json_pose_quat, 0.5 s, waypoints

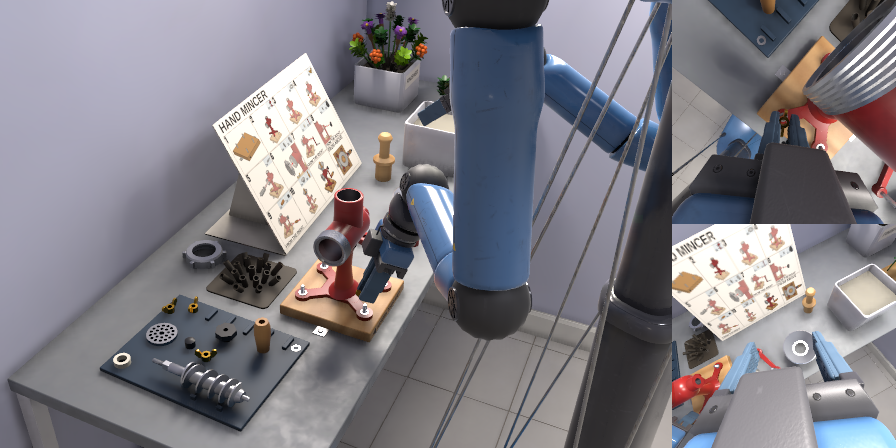R 413 -160 281, 73 0 -68, 0 -100 0, 78. L 294 162 80, 24 29 -93, 77 -63 0, 15. Base. Camera -384 931 901, 58 -59 -55, -71 -71 1
{"right": {"position": [0.413, -0.160, 0.281], "rotation": [0.002, -0.916, -0.001, -0.401], "gripper": 0.078}, "left": {"position": [0.294, 0.162, 0.080], "rotation": [0.080, -0.888, -0.420, -0.172], "gripper": 0.015}, "base": [0.000, 0.000, 0.000]}

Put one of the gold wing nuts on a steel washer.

{"left": {"position": [0.294, 0.161, 0.069], "rotation": [0.080, -0.889, -0.416, -0.172], "gripper": 0.000}}
